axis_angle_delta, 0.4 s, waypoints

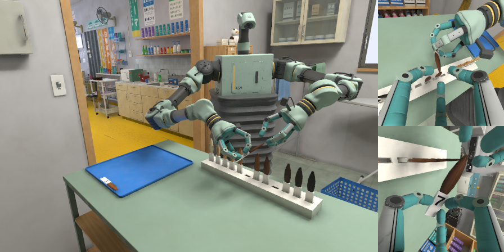R 590 -171 151, 68 47 -56, 68 -12 72, 23, tips 0 -24 133, 13 9 131, -16 9 132. L 557 -74 195, -1 -77 -64, -67 -47 57, 34, tips 0 26 147, 21 -13 146, -21 -12 146. Base. Camera 1293 -414 487, -95 8 -29, 10 99 -3

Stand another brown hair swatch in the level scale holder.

right position: 0.0 0.0 0.0; gripper: 0.8; thumb: 0.0 0.8 -0.4; index: 0.0 -0.7 -0.2; middle: 0.0 -0.4 -0.1
left position: 1.2 -3.2 -2.3; rotation: -0.60 0.80 0.09 7.0; gripper: 2.1; thumb: 0.0 -0.9 0.0; index: -0.5 0.3 0.0; middle: 0.6 0.4 0.0
base: 0.0 0.0 0.0
